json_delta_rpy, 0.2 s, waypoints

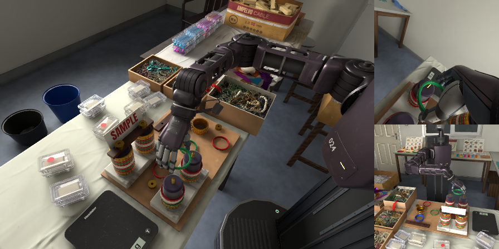R 505 -2 204, -12 8 -99, 45 89 2, 69, tips 15 -1 104, 18 85 106, 4 75 105, -11 85 102, -23 84 88. Base. Camera 497 326 693, -1 -68 -73, -99 -7 8

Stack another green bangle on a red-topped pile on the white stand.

{"arm": {"position": {"x": 5.7, "y": 35.8, "z": -11.6}, "rotation": {"roll": 0.2, "pitch": -0.2, "yaw": 0.0}, "grip": 0.66, "thumb": {"thumb_x": -1.2, "thumb_y": 13.4, "thumb_z": 0.7}, "index": {"index_x": 0.0, "index_y": -0.9, "index_z": 0.2}, "middle": {"middle_x": 0.4, "middle_y": -13.8, "middle_z": -2.1}, "ring": {"ring_x": 0.0, "ring_y": -0.2, "ring_z": 0.0}, "little": {"little_x": -0.1, "little_y": 1.3, "little_z": -0.2}}, "base": {"forward": 0.0, "left": 0.1, "turn_left": 0.0}}
